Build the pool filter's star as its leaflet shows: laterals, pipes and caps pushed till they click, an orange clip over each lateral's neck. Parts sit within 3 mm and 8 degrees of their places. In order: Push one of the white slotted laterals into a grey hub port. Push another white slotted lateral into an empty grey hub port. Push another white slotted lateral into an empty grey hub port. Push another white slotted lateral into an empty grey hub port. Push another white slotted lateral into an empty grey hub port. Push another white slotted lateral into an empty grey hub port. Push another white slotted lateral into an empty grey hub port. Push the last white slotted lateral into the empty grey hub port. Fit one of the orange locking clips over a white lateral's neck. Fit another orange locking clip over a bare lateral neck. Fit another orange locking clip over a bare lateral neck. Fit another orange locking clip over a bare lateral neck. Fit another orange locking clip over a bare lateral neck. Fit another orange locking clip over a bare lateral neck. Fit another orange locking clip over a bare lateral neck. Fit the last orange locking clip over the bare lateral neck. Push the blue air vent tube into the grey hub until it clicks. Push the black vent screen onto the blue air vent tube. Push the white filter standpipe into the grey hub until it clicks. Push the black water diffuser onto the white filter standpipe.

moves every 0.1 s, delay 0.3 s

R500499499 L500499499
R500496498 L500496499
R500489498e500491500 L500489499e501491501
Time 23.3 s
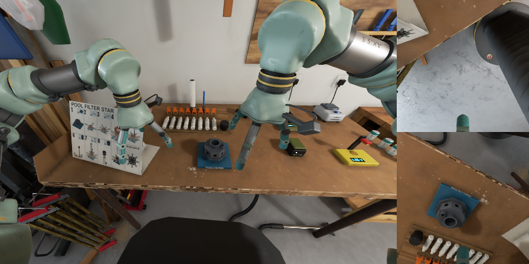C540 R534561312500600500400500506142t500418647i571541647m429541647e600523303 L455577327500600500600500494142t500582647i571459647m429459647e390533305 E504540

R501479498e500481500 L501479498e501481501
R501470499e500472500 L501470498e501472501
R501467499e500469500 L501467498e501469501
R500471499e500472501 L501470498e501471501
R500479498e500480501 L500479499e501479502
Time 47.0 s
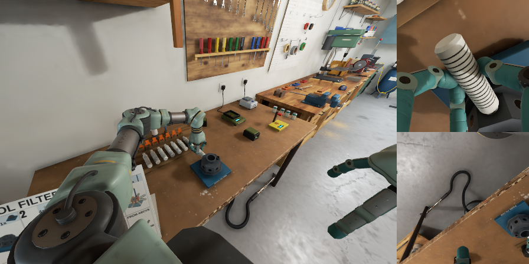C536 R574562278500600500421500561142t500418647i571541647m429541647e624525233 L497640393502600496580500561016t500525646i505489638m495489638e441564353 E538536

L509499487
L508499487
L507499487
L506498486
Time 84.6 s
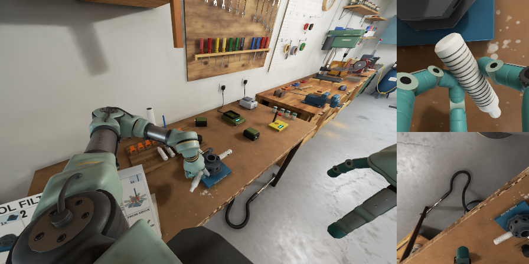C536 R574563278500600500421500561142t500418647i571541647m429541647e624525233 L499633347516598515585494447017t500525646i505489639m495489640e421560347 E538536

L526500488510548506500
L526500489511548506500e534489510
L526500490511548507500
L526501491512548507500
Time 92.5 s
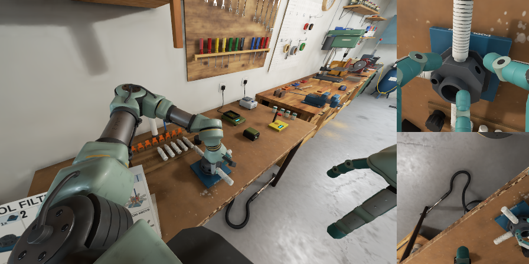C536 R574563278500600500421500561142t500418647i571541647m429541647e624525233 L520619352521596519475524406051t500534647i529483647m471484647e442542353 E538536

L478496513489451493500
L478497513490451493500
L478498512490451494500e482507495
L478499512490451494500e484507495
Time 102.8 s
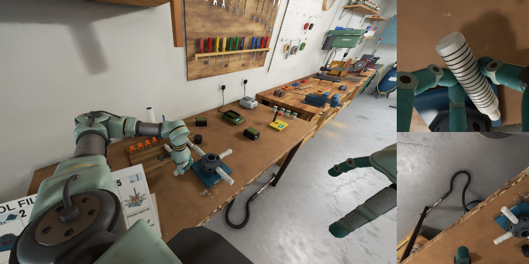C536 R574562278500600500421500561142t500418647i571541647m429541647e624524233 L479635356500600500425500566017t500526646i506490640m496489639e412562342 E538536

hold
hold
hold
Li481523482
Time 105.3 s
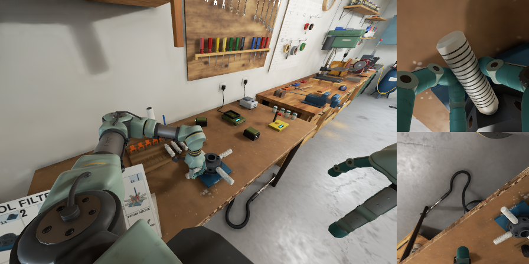C536 R574562278500600500421500561142t500418647i571541647m429541647e624524234 L494639354500600500438500578016t500526646i507490640m497490639e426565349 E538536

hold
hold
L505496501502501499500
L508495504
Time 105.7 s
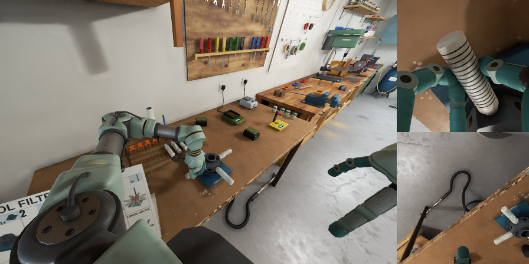C536 R574562278500600500421500561142t500418647i571541647m429541647e624524233 L494639353500600499438500578016t500526646i507490640m497490639e425565349 E538536

L511493507502502498500
L513491509
L513492509
L511495507i475519477m520519480
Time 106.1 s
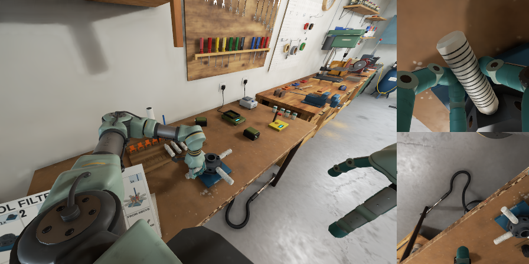C536 R574562278500600500421500561142t500418647i571541647m429541647e624524233 L494639354500600500438500578016t500526646i507491640m497490639e426565349 E538536

L506496503
L502498499502501499500
L499499496
L497499495501500500500
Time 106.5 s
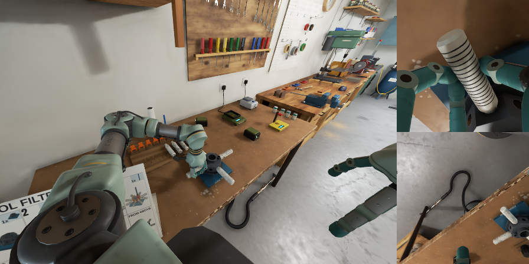C536 R575562278500600500421500561142t500418647i571541647m429541647e625524234 L496639355500600499438501578017t500527646i508491641m498490639e428565350 E538536

L497499495
hold
hold
hold
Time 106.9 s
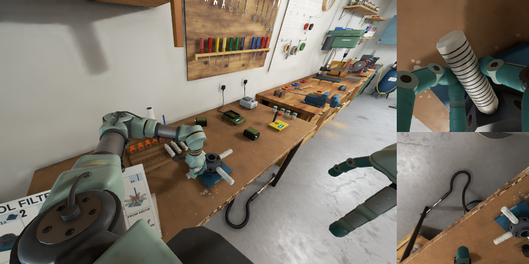C536 R575562278500600500421500561142t500418647i571541647m429541647e624524233 L495639354500600500438500578016t500526646i507491640m497490639e426565349 E538536

hold
hold
L500498498500500500500
hold
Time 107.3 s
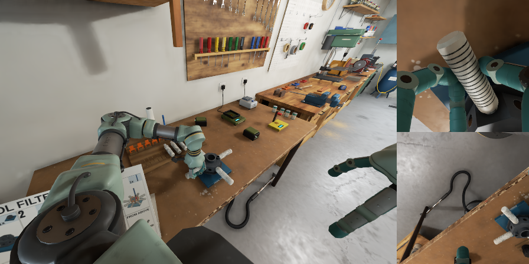C536 R574562278500600500421500561142t500418647i571541647m429541647e624524233 L494639354501600501438500578016t500526646i507491640m497490639e425565348 E538536

hold
hold
Lt500468482i479516482m518517482
Lt500485495i491508494m508508494
Lt500501500i501500500m499500500
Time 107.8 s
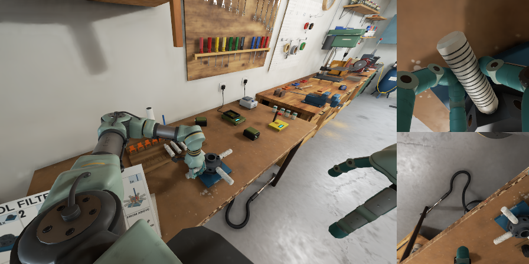C536 R574562278500600500421500561142t500418647i571541647m429541647e624524233 L494639354501600500438500578016t500526646i507490640m497490639e425565348 E538536

Lt500502500i502499500m498499500
Lt500502499i504499500m497499500
Lt500502499i503499500m497499500
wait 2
L500498499t500502500i505498501m495498501
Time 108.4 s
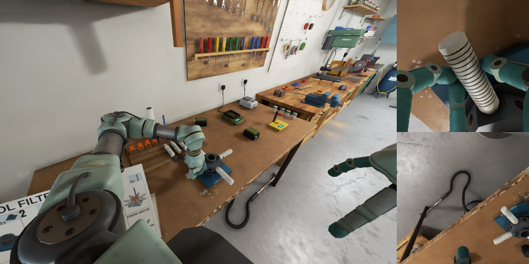C536 R574562278500600500421500561142t500418647i571541647m429541647e624524233 L494639354501600500438500578023t500530647i510489641m494488640e425565348 E538536

L499487498t500503501i513496504m485495505
L496474499500500501500i514496504m483496505
L488468508500495501500t500501500i512496504m485497505
L479471522500488500500i508498503m490499503
L471480534500477500500
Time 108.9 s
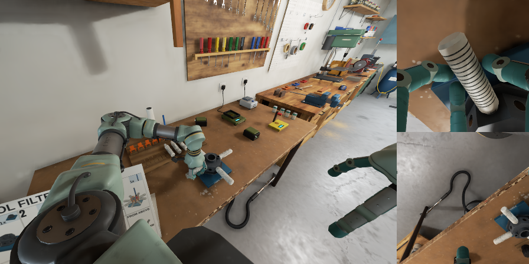C536 R574562278500600500421500561142t500418647i571541647m429541647e624524233 L494638354501600500438500578032t500533646i515487642m488486641e425565348 E538536

L467488541500467500500
L465494544500460500500m498499500
L464497545500456500500
L464499546500454500500
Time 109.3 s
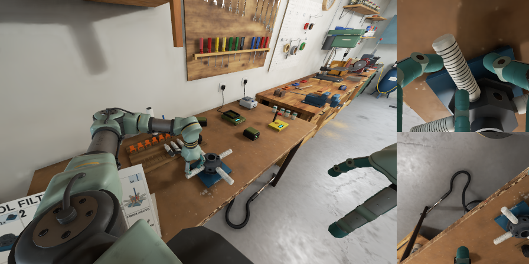C536 R574562278500600500421500561142t500418647i571541647m429541647e624524233 L489630358500600500431500572049t500534646i528483647m473484646e420561347 E538536

L464501545500454500500
L464502545500454500500
L464504545500454500500
L464505545501454500500
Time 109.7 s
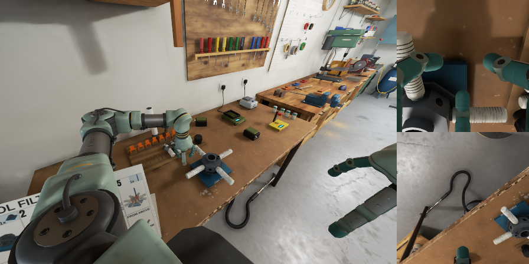C536 R574562278500600500421500561142t500418647i571541647m429541647e624524233 L479629372500600500407500537051t500534646i529483647m471483647e414561344 E538536

L464506545501455501500
L464508544501457501500e509502505
L465510543500459501500
L471514536500468500500
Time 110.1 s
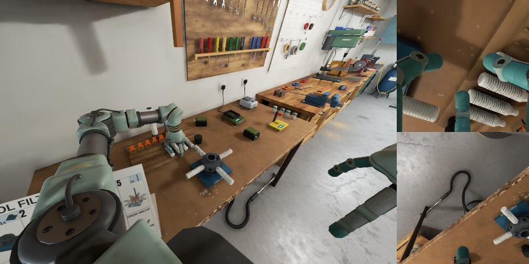C536 R574562278500600500421500561142t500418647i571541647m429541647e624524233 L468630386501600499401501490051t500534646i529483647m471483647e413562342 E538536

L477517528501479500500
L486516516
L492510508
hold
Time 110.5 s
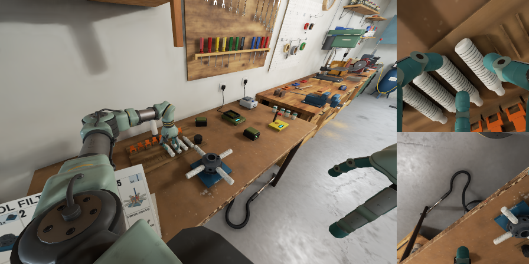C536 R574562278500600500421500561142t500418647i571541647m429541647e624524233 L457634399500600499414500449051t500534646i529483647m471483647e415563344 E538536

hold
L500498499
hold
hold
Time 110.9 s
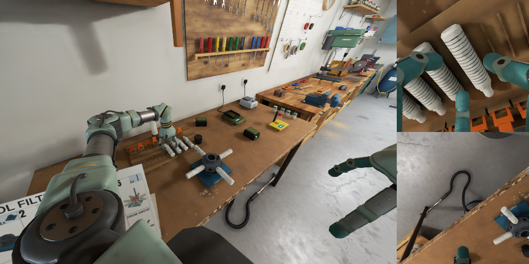C536 R574562278500600500421500561142t500418647i571541647m429541647e624524233 L454638404500600500419500441051t500534646i529483647m471483647e417565344 E538536

L501504499
L502512499
L502519499500499500500
L502522498
L501521498
L500517498
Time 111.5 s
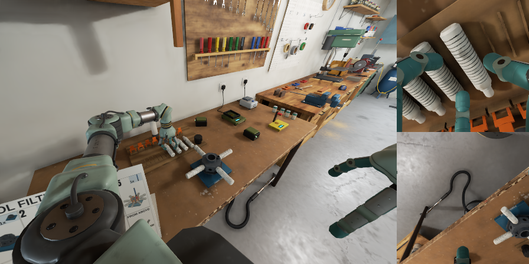C536 R574562278500600500421500561142t500418647i571541647m429541647e624524233 L454639404500600500419500441051t500534646i529483647m471483647e417565345 E538536

L500511498
hold
hold
Lt500498500i497502500m502501500
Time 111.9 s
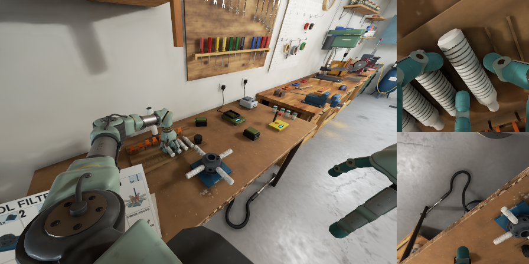C536 R574562278500600500421500561142t500418647i571541647m429541647e624524233 L454646404500600500420500441051t500534646i529483647m471483647e419568345 E538536

Lt500490500i490506500m509506500
Lt500489500i490506500m510506500
Lt500490500i495503499m509506500
Lt500501500i500500499m505503500
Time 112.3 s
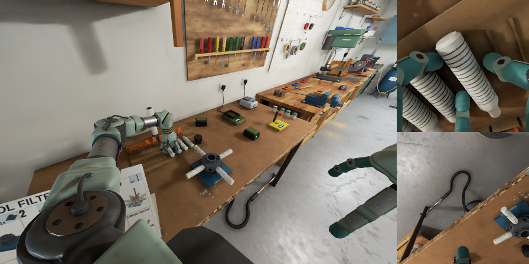C536 R574562278500600500421500561142t500418647i571541647m429541647e624524233 L454648404500600500420500441050t500533646i528484647m471483647e419569345 E538536

Lt500494498i493505497m505504498
Lt500480490i475516486m521514487
Lt500466481i463523472m534521473
Lt500462476i464524468m535524468
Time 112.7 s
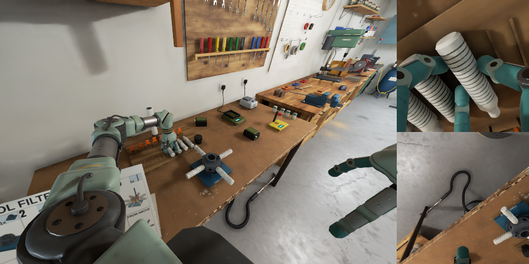C536 R574562278500600500421500561142t500418647i571541647m429541647e624524233 L454648404500600500420500441036t500527648i522487647m479487647e419569345 E538536

Lt500463477i476522476m524521477
Lt500464478i479521479
Li478521478m524520478
hold
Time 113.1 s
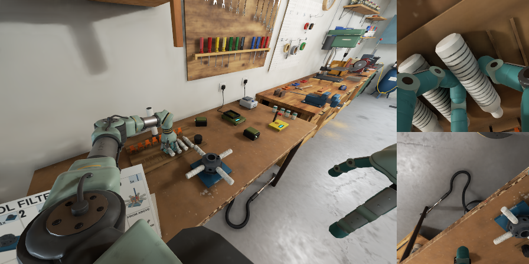C536 R574562278500600500421500561142t500418647i571541647m429541647e624524233 L454648404500600500420500441017t500526647i504490640m493490640e419569345 E538536

hold
L501486498
L502474496500502500500
L507469491500510500500
L511472485500520500500
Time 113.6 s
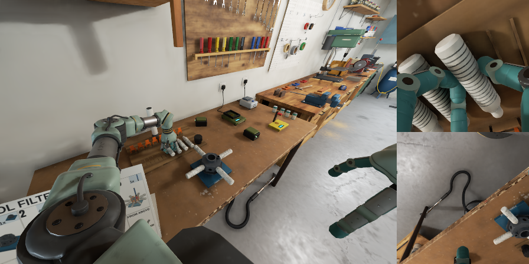C536 R574562278500600500421500561142t500418647i571541647m429541647e624524233 L454648404500600500420500441017t500526646i504489640m493490640e419569345 E538536

L514479481500532500500
L515485480500540500500
L514489481500546500500
L514491481500548499500
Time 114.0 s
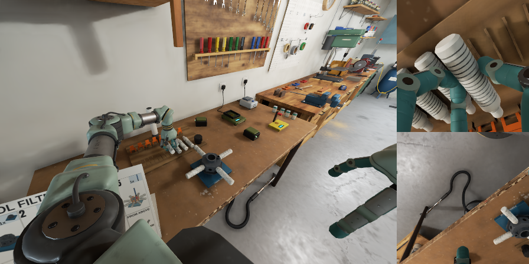C536 R574562278500600500421500561142t500418647i571541647m429541647e624524233 L456640402500600500414500450017t500526646i504489640m493490640e417566344 E538536

L514492481500549499500
L514493481500549499500
L514493481500549499500
L514494481500549499500
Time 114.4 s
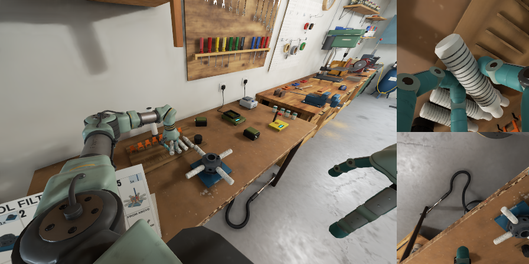C536 R574562278500600500421500561142t500418647i571541647m429541647e624524233 L460637397500600500400500494017t500526646i504489640m493490640e415564344 E538536

L514494480500549499500
L515495480501549500500
L515495480501549499500
L515496481501549499500
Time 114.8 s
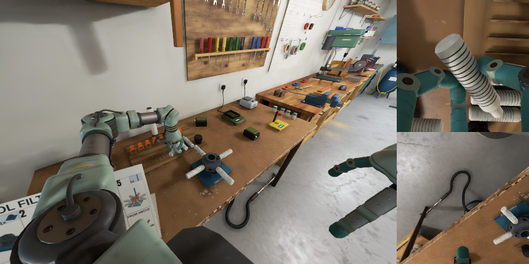C536 R574562278500600500421500561142t500418647i571541647m429541647e624524233 L465636391501600500410501543017t500526646i504489640m493490640e414563343 E538536

L514496481501549499500
L514497481501550499500e503495502
L514498480501550499500
L515499480501549499500
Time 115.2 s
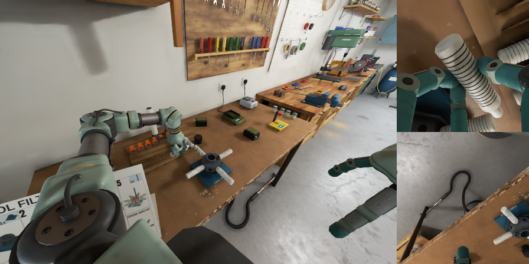C536 R574562278500600500421500561142t500418647i571541647m429541647e624524233 L469635386502600500442501582017t500526646i504489640m493490640e413562343 E538536

L517503479501544499500
L518506478501538500500
L520509481501526500500
L521509486t500465479i478522477m523521477
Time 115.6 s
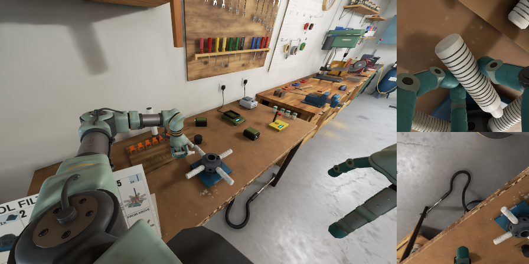C536 R574562278500600500421500561142t500418647i571541647m429541647e624524233 L473635381503600500490501599017t500526646i504489640m493490640e414561343 E538536

L516507491
hold
L504500497
hold
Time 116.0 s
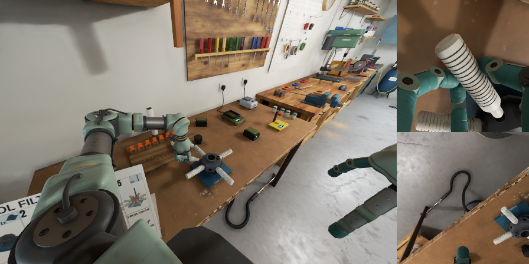C536 R574562278500600500421500561142t500418647i571541647m429541647e624524233 L479638376503600500518500598017t500526646i504489640m493490640e416562344 E538536

hold
hold
L502498498
L504498499
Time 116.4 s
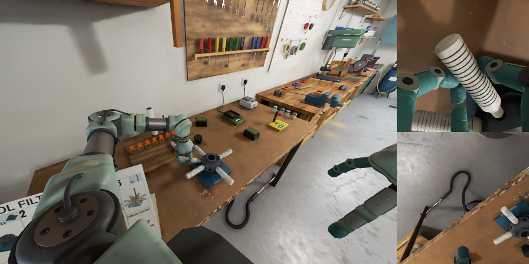C536 R574562278500600500421500561142t500418647i571541647m429541647e624524233 L481639375503600500518500598017t500526646i504489640m493490640e418562345 E538536

L506498498
L507498498
L508498497
L508498497
L508498497
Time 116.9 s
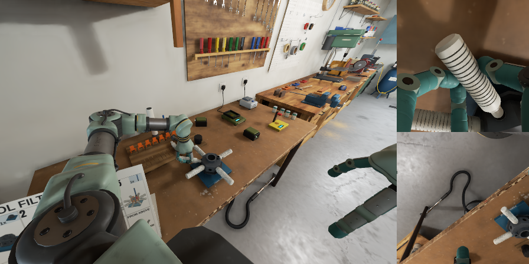C536 R574562278500600500421500561142t500418647i571541647m429541647e624524233 L482639375503600500518500598017t500526646i504489640m493490640e418562346 E538536

L508498497
L509498497
L509498497
L509498497
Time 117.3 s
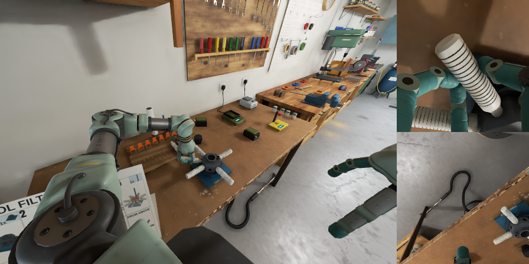C536 R574562278500600500421500561142t500418647i571541647m429541647e624524233 L484639375503600500518500598017t500526646i504489640m493490640e420563346 E538536

L508498498
L507498498
L506498498500501500500
hold
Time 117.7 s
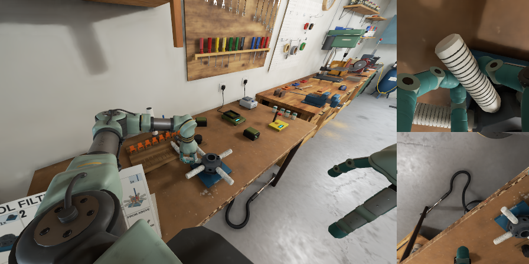C536 R574562278500600500421500561142t500418647i571541647m429541647e624524233 L487639374503600500518500598017t500526646i504489640m493490640e422563347 E538536

L501498498500500500500
hold
hold
L501498499
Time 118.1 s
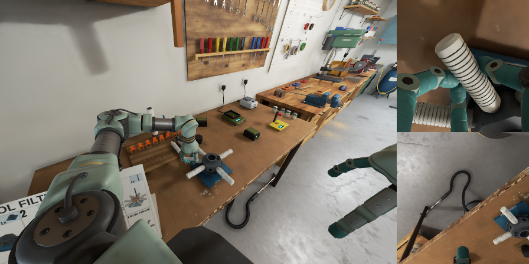C536 R574562278500600500421500561142t500418647i571541647m429541647e624524233 L488639374502600499518500598017t500526646i504490640m494490640e424563348 E538536

hold
hold
L502498499500501499500
L506496499501502499500
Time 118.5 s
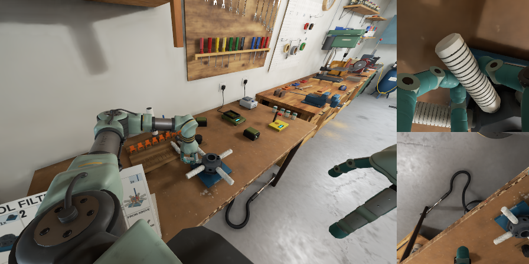C536 R574562278500600500421500561142t500418647i571541647m429541647e624525233 L487639374502600499518500598017t500526646i504490640m494490640e423563348 E538536

L511495498
L515494498501503499500
L517493498
L517494498t500465480i478523476m522522477
L514495498501502498500t500465479i478521478m522520478
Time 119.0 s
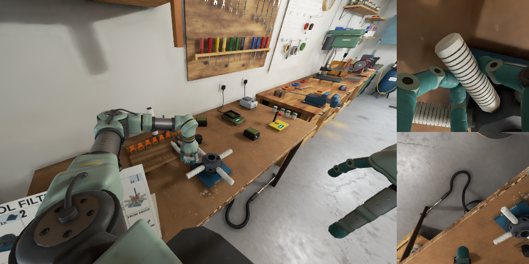C536 R574562278500600500421500561142t500418647i571541647m429541647e624524233 L488639374502600500518500598017t500526646i504490640m494490640e423563348 E538536

L508496498501501498500
L502497498501501499500
L498498498t500466480i478521479m521520479
L497498499500501500500
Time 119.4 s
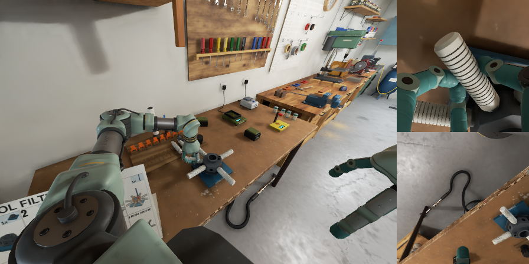C536 R575562278500600500421500561142t500418647i571541647m429541647e626525232 L490639374502600499519500598017t500526646i505489640m494489640e427563348 E538536

L497498499
hold
hold
hold
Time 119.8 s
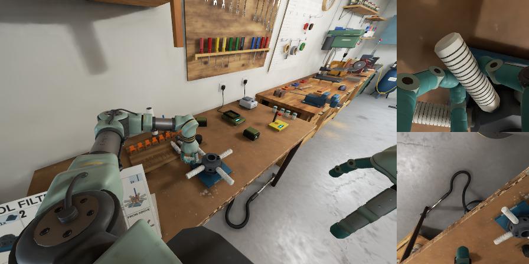C536 R575562278500600500421500561142t500418647i571541647m429541647e624525232 L488639374502600500518500598017t500526646i504489640m494490640e423563348 E538536

hold
hold
Lt500473486i483514485m518514485
Lt500490497i494506496m507506496
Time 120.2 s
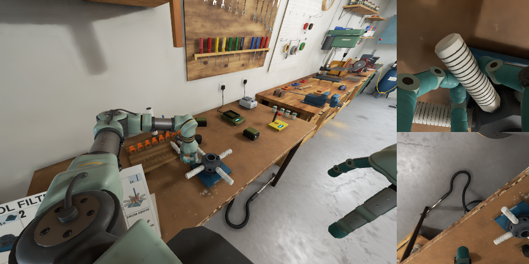C536 R574562278500600500421500561142t500418647i571541647m429541647e624524233 L487639374502600499519500598017t500526646i504489640m494490640e423563347 E538536

Lt500501500i501500500m500500501
Lt500502500i502500500m499500500
Lt500503499i503499500m498499500
L499499499t500503500i503499500m497499500
Lt500502500m498499500
